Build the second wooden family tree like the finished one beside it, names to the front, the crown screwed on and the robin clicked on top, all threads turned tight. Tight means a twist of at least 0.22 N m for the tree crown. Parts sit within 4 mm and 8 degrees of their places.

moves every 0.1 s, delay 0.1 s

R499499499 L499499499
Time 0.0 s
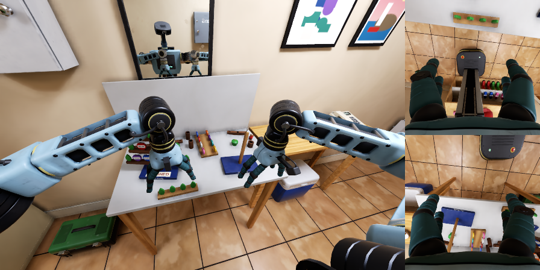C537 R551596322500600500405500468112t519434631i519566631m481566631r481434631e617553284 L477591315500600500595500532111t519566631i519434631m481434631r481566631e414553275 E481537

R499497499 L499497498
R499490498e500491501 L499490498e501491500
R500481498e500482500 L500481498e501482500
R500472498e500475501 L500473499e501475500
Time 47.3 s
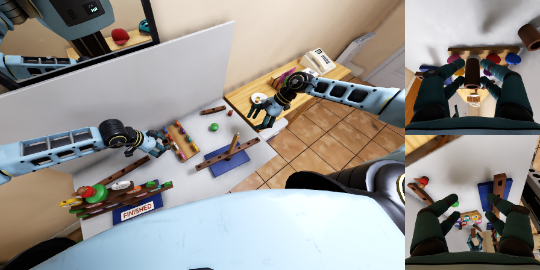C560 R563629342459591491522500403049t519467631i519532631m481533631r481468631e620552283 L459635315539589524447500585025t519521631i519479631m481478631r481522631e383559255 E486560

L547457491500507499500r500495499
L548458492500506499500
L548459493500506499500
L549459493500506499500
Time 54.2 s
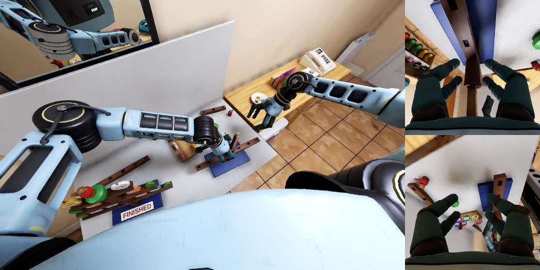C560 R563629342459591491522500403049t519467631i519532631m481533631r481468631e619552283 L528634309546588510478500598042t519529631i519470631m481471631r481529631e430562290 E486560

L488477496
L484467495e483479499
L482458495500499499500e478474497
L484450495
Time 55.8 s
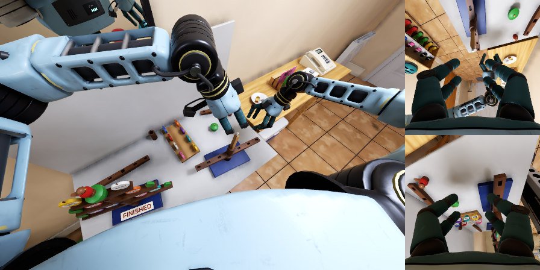C560 R563629342459591491522500403049t519467631i519532631m481533631r481468631e619552283 L524577308546588510478501598042t519529631i519470631m481470631r481529631e424535288 E486560

hold
hold
B499501503
B496503511
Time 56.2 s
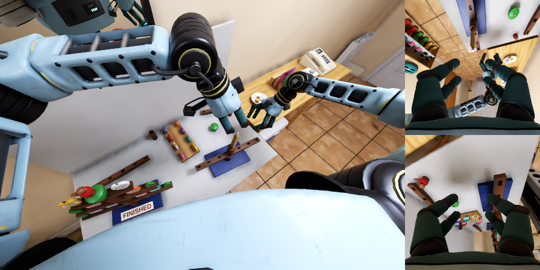C560 R563629342459591491522500403049t519467631i519532631m481533631r481468631e619552283 L524577308546588510478501598042t519529631i519470631m481470631r481529631e424535288 E486560

B491507523
B486511536
B482514547
B479516556
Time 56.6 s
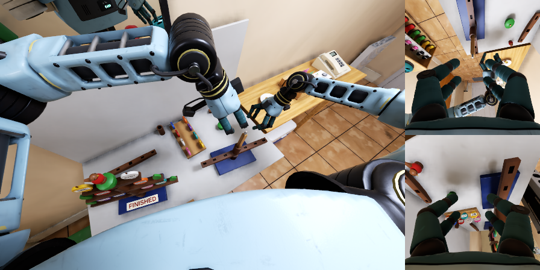C560 R562629341459591491522500402049t519467631i519532631m481533631r481468631e620552281 L524577307546588510478501598042t519529631i519470631m481470631r481529631e424535290 E486560

B475518564
B473519570
B471520574
B471521576
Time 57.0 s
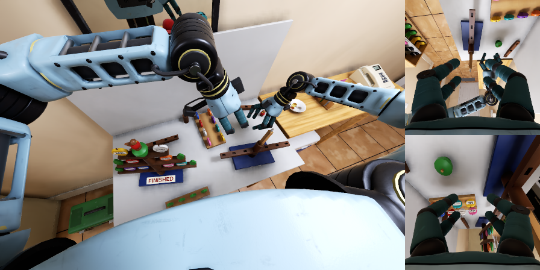C560 R563629341459591491522500403049t519467631i519532631m481533631r481468631e619552282 L524577308546588510478501598042t519529631i519470631m481470631r481529631e424535288 E486560

B471521576
L499499498 B471520573
B473519568
B476517562
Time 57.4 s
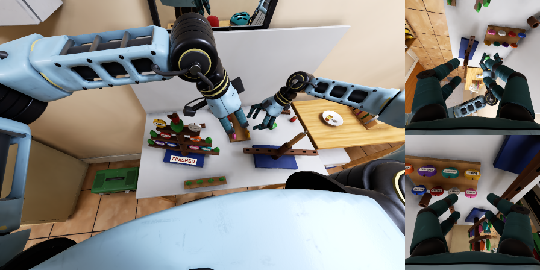C560 R563629341459591491522500403049t519467631i519532631m481533631r481468631e620552283 L524577308546588510478501598042t519529631i519470631m481470631r481529631e425535288 E486560

B479515554
B483513545
B488510534
B492506521
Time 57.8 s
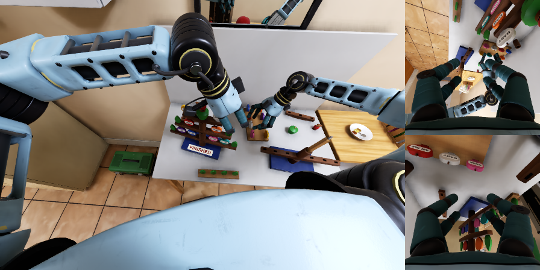C560 R563629342459591491522501403049t519467631i519532631m481533631r481468631e620552284 L524577308546588510478501598042t519529631i519470631m481470631r481529631e424535289 E486560

B497502509
hold
hold
hold
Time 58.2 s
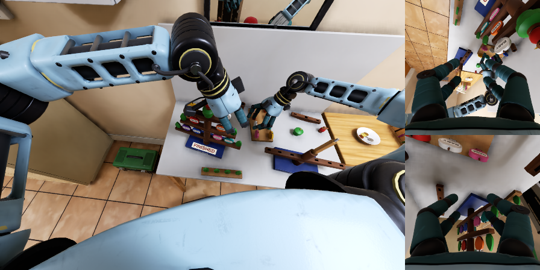C560 R563629342459591491522500403049t519467631i519532631m481533631r481468631e619552283 L524577308546588510478501598042t519529631i519470631m481470631r481529631e424535288 E486560

hold
hold
hold
hold
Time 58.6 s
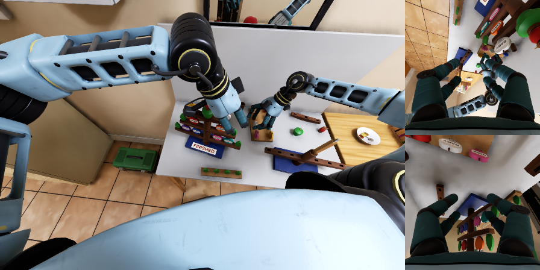C560 R563629342459591491522501403049t519467631i519532631m481533631r481468631e619552283 L524577308546588510478501598042t519529631i519470631m481470631r481529631e424535288 E486560

hold
R497495495500496500500t500511500i500489500m500489500r500511500 L494499498500503500500
R494489490501490499500t500512500i500488500m500488500r500512500 L486498496500506500500
R489481483501482498500t500512500i500488500m500488500r500512500 L475496495500511500500
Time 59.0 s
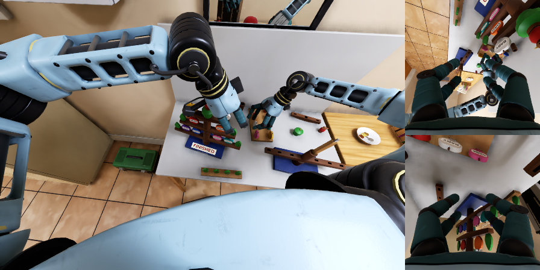C560 R562628341459591490525500403039t519473632i519528631m481528631r481473631e619552283 L523577307546588509480501598042t519529631i519470631m481470631r481529631e423535288 E486560

R485474476502474497500t500505498i500493498m500493498r500507498 L464495494500516501500
R481466469502466497500t500513495i500481493m500481493r500519493 L454493493500521501500
R478461463503460497500t500505498i500494498m500494498r500506498 L446493492501525501500
R476458460503457496500t500509497i500487495m500486495r500513495 L441492491501527502500
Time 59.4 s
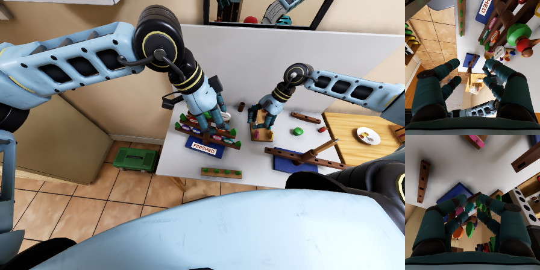C560 R556616330469593478561502421007t519487628i519511628m481511628r481490628e619551282 L507575305546589498505500600042t519529631i519470631m481470631r481529631e410540283 E486560

R474457458504456496500t500495503i500507504m500507504r500492504 L440492491500528502500
R472458458505456495500t500494503 L440492490500529502500
R470461457506458495500i500509504m500509504r500491504 L440492491500529502500
R466467458506460494500e481484529 L440492490500529502500
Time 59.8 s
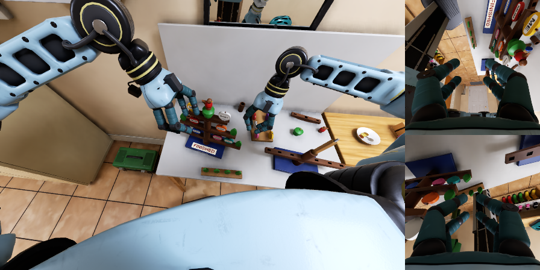C560 R547602315489596474593501464017t519483631i519516631m481516631r481484631e617548287 L486572302541589483539499592043t519529631i519470631m481470631r481529631e399544276 E486560

R462475460507461494500m500502500 L441492491501528502500
R458487464508461496500 L447493492501526502500
R454498467507461498500 L454494493500522502500
R450510472506460500500 L466495494500517502500
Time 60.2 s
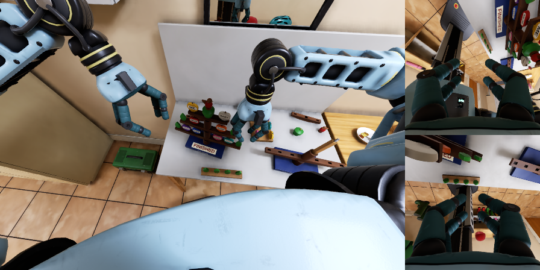C560 R533595303506598483599496512019t519482631i519518631m481518631r481483631e606541301 L467569299533590472566499575043t519529631i519470631m481470631r481529631e393545270 E486560

R448520476506459502500 L477496495500511501500
R450529480506459504500e441502536 L488498497500506501500
R455535483506460506500e448508527
R463542486506460509500e462515518
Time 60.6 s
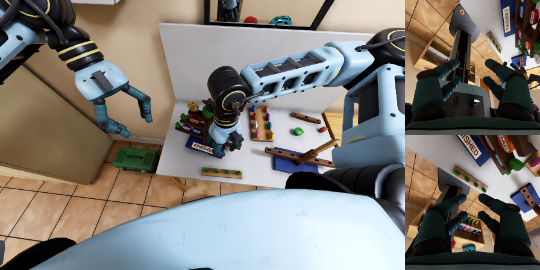C560 R516605296510599495581495559020t519482631i519518631m481518631r481483631e585541315 L461568298529590469573500568043t519529631i519470631m481470631r481529631e391545268 E486560

R470548490507461512500
R478554493507462515500
R483558496506463517500
R488559497505465517500
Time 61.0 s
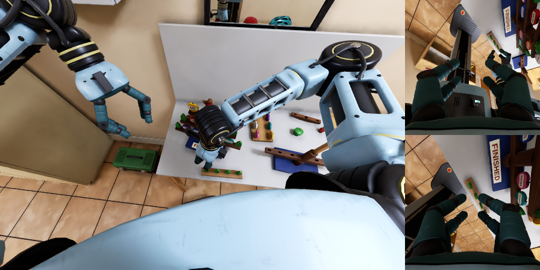C560 R507621294497600503550499586020t519482631i519518631m481518631r481483631e578548318 L461569298529591469573500568043t519529631i519470631m481470631r481529631e391546268 E486560

R490556498504469516500
R493547498503475513500
R495538498503482510500
R497526498502489507500e503511497
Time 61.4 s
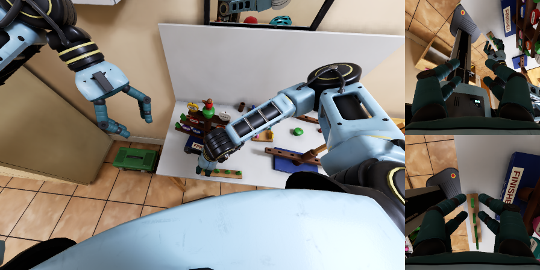C560 R502642294478597503514500599020t519482631i519518631m481518631r481483631e582560316 L461569298529591469573500568043t519529631i519470631m481470631r481529631e391546268 E486560

R498516499
R499508499
hold
hold
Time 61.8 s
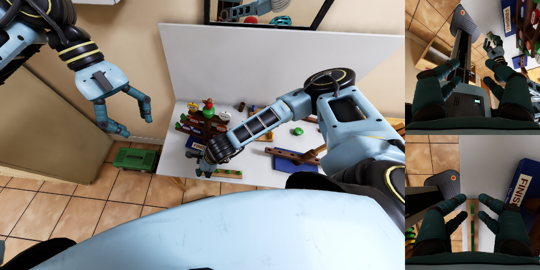C560 R502646294474597503509500600020t519482631i519518631m481518631r481483631e582562316 L461568298529591469573500568043t519529631i519470631m481470631r481529631e391545268 E486560

hold
R501499499
hold
L501500499
L502500499
hold
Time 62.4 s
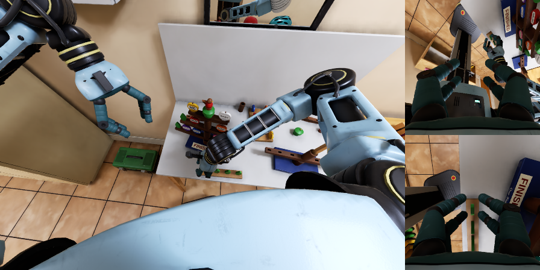C560 R502646294474597503509500600020t519482631i519518631m481518631r481483631e582562316 L461569298529591469573500568043t519529631i519470631m481470631r481529631e391545268 E486560

hold
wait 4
R500502499
R500505499
R500510499
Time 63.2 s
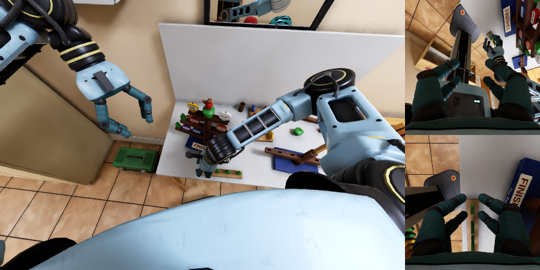C560 R502646294474597503509500600020t519482631i519518631m481518631r481483631e582562316 L461569298529591469573500568043t519529631i519470631m481470631r481529631e391545268 E486560

R501514499
R501516499
R501516499
R500513499
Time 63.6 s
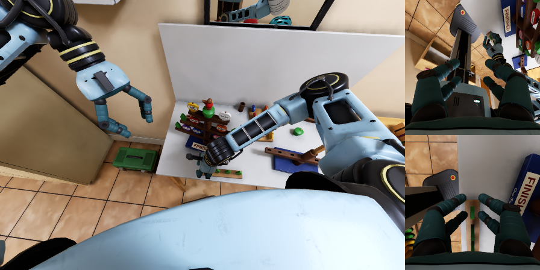C560 R502651294474597503509500600020t519482631i519518631m481518631r481483631e581565315 L461569298529591469573500568043t519529631i519470631m481470631r481529631e391545268 E486560

R500509500
hold
hold
R501500499
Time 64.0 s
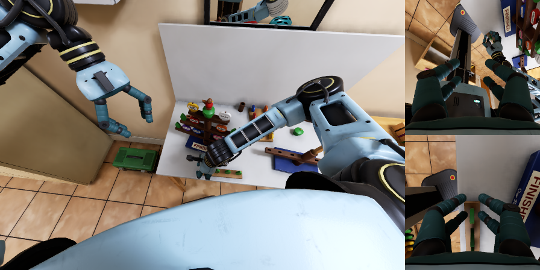C560 R502654294474597503509500600020t519482631i519518631m481518631r481483631e580567315 L461569298529591469573500568043t519529631i519470631m481470631r481529631e391545268 E486560

Rt500505500i500494500m500495500r500505500
hold
Rt500505500i500494500m500495500r500506500
Rt500505500i500494500m500495500r500506500
Rt500505500i500494500m500495500r500506500
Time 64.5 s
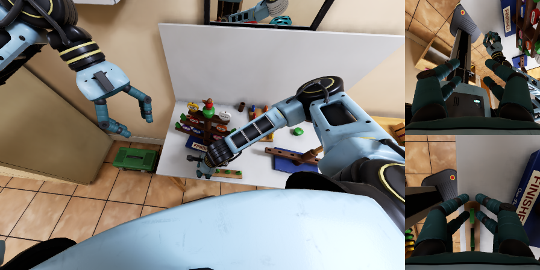C560 R502654294474597503509500600007t519488631i519511631m481513631r481489631e580567315 L461569298529591469573500568043t519529631i519470631m481470631r481529631e391545268 E486560

Rt500505500i500494500m500495500r500506500
Rt500505500i500495500m500500499r500501500
Rt500502499i500496498m500495498r500506497
R500498499t500509494i500485491m500482491r500518490
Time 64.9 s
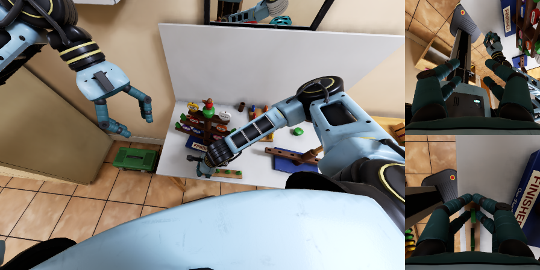C560 R502654294474597503510500600000t519493631i519507632m481512631r481490632e580567315 L461569298529591469573500568043t519529631i519470631m481470631r481529631e391546268 E486560

R500495499t500512493i500481488m500478489r500522488
R500490499t500505498i500491496m500488495r500512495
R500484499t500499500i500499499m500495498r500505498
R500482499500499500500
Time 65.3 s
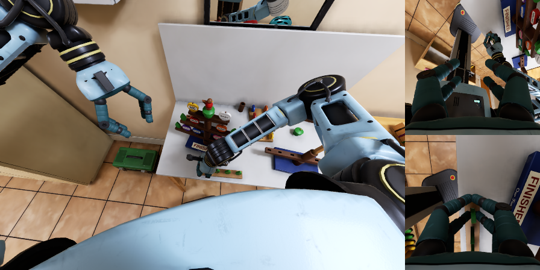C560 R502651294474597503510500600000t519493630i519505630m481511631r481491631e581565315 L461569298529591469573500568043t519529631i519470631m481470631r481529631e391546268 E486560

R500485499
R501490499m500494498
R501495499
Rt500502500
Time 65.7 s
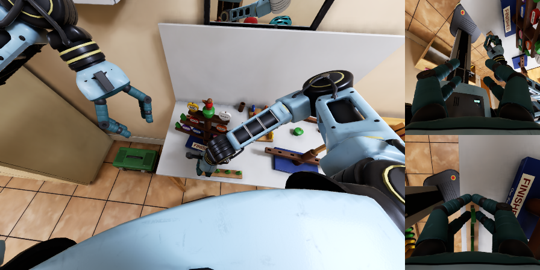C560 R502647294474597503509500600000t519492630i519506630m481511631r481491631e582563315 L461569298529591469573500568043t519529631i519470631m481470631r481529631e391546268 E486560

hold
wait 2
R503494500499499499500i500497499
R507487500497496497500t500502499
R514475502495493494500
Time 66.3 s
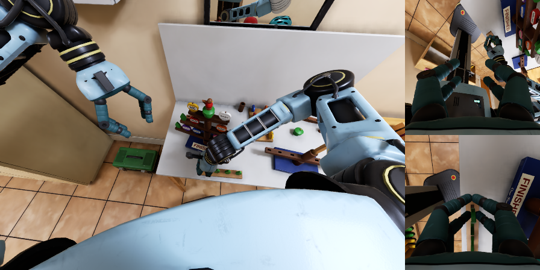C560 R503646294475597502508500600000t519492631i519506630m481511631r481491631e583561315 L461569298529591469573500568043t519529631i519470631m481470631r481529631e391545268 E486560

R519465503493490491500
R526455504491486489500
R531449504489483489500
R537449505489480491500
